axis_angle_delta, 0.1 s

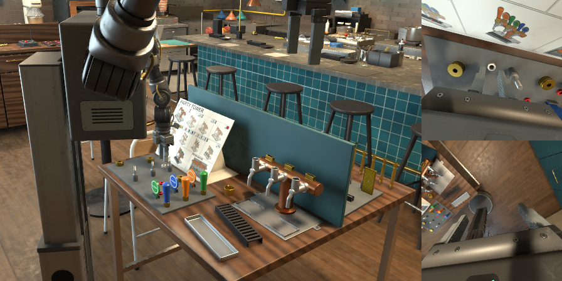R 435 -340 690, 0 0 -100, 0 -100 0, 110. L 198 637 57, 0 0 -100, 47 -88 0, 28. Base. Camera 140 -1113 817, 14 92 -36, 99 -15 2

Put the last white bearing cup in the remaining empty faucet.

right position: 0.0 0.0 0.0
left position: 0.0 0.0 -2.2; rotation: 0.87 -0.47 -0.15 0.2
base: 0.0 0.0 0.0
